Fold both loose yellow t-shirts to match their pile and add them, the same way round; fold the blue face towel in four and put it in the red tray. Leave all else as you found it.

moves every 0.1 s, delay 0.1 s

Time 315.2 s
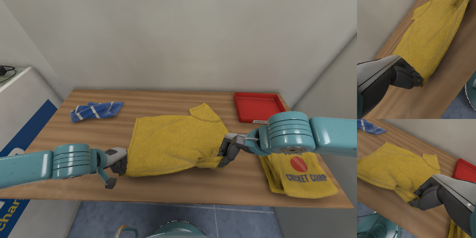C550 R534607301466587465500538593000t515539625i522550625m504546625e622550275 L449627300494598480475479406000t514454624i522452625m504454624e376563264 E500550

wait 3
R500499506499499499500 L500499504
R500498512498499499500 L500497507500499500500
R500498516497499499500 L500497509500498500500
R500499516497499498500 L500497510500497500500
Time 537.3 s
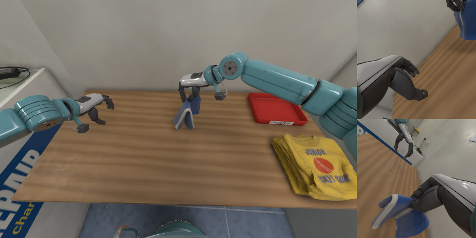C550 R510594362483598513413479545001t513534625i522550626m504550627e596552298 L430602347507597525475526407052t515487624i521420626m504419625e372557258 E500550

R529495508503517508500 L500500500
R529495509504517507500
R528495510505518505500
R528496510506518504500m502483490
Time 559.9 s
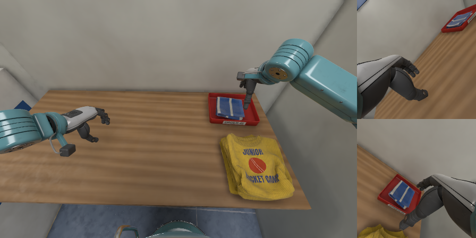C550 R562585354500600502518499598096t515488623i521606624m504606626e613556284 L434597325504598517474517405052t515487624i521420626m504419625e367548249 E500550

hold
hold
hold
hold
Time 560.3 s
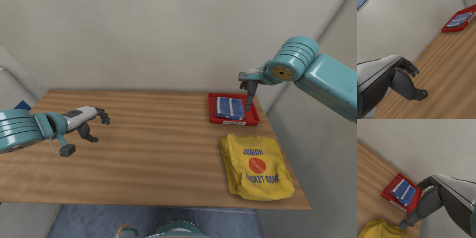C550 R561585353501600500517500599096t515488623i521606624m504606626e613556284 L434597325504598517474517405052t515487624i521420626m504419625e367548249 E500550

hold
R498499499 Lt500501500i500499500
R490499495501498501500 L500498499t500506500i500494500m500494500
R480499490502495501500 L500496499t500512500i500488500m500489500
R473499485503493500500e495501505 L500495498t500516500i500484500m500484500
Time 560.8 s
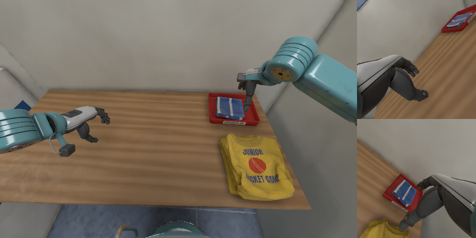C550 R557584351500600502514498599096t515488623i521606624m504606626e612557285 L434596325504598517474517405063t515492624i521414626m504414625e367548249 E500550

R469498483503492500500e492501507 L500494498t500517500i500485500m500483500
R466497483503491500500e490503508 L499494498t500515498i500489499m500485499
R463498482503491500500e487504510 L499493498i500492498m500491499
R463498481504491500500 L500493498m500496500
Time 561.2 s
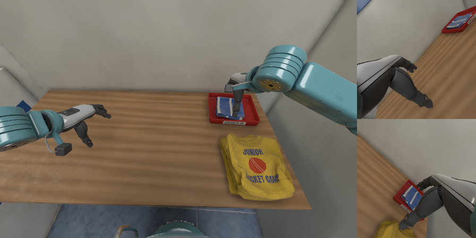C550 R543583343500600506501494600096t515488623i521606624m504606626e608558288 L434594324504598517474517405096t515511623i521398626m504395625e367546248 E500550

R463497481504491500500 L500493498
R465498481503491500500 L500493498
R467498483503491500500 L500494498
R471498485503492500500 L500495498
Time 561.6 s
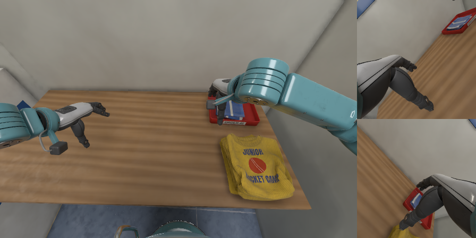C550 R528582336499599512488488599096t515488623i521606624m504606626e601560293 L434591323504598517474517405096t515512623i521397625m504394625e366545247 E500550

R476498487502494500500 L500496498
R486499492 L500497499
R495500497500499500500
hold
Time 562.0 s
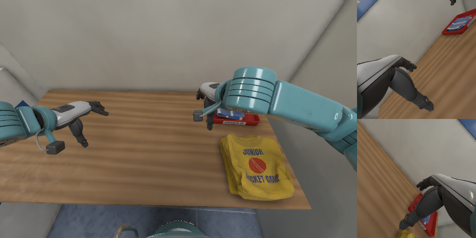C550 R521582332498599514483486598096t515488623i521606624m504606626e596561295 L434590322504598517474517405096t515512623i521396625m504394625e366544247 E500550

hold
hold
hold
hold
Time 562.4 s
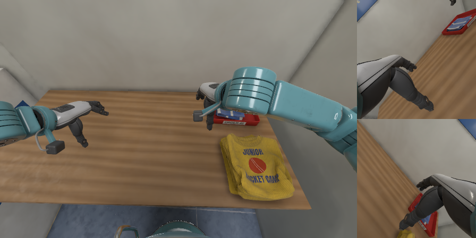C550 R521582332498599514483486598096t515488623i521606624m504606626e596561295 L434590322504598517474517405096t515512623i521396625m504394625e366544247 E500550

hold
hold
hold
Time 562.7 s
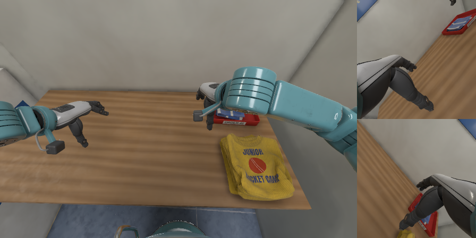C550 R521582332498599514483486598096t515488623i521606624m504606626e596561295 L434590322504598517474517405096t515512623i521396625m504394625e366544247 E500550

hold
hold
hold
hold
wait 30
done
